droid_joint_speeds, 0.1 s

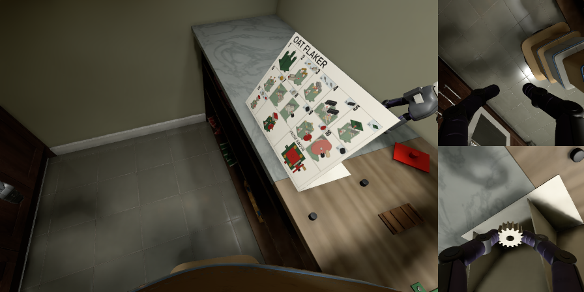R joints 113 73 -123 79 -58 27 -46, 427 -490 149, 30 36 -88, -84 54 -7, 25, tips 0 -22 146, 0 20 146. L joints 148 54 -125 137 -77 31 -128, 271 333 256, 0 0 -100, -41 -91 0, 30, tips 0 24 146, 0 -23 146. Torso joints 591. Base. Camera 89 -10 572, 59 -7 -80, -13 -99 0

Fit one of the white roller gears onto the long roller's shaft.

[0.01, 0.02, 0.00, 0.01, -0.01, 0.00, -0.01, 0.92, 0.000, 0.000, 0.000, 0.000, 0.000, 0.000, 0.01, 0.00, 0.01, 0.02, 0.00, 0.01, 0.02, 0.76, 0.000, 0.000, 0.000, 0.000, 0.000, 0.000, 0.000, -0.030, 0.021, -0.32]
